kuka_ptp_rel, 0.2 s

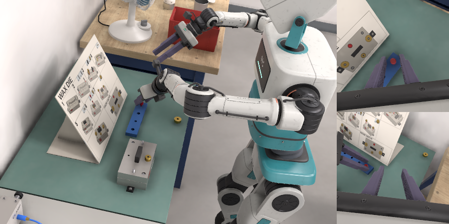R joints -11 69 12 131 -119 55 18, 486 -315 176, 72 26 -64, 34 -94 0, 48. L joints 88 -1 -112 77 -111 37 40, 531 -169 45, 35 -47 -81, -80 -60 0, 36. Torso joints 382. Base. Camera 513 1241 1150, -5 -77 -63, -99 -3 13

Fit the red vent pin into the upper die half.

L: PTP_REL {A1 -0.11, A2 -0.22, A3 0.02, A4 -0.41, A5 0.30, A6 -0.01, A7 -0.38}
L: GRIP(0.0)
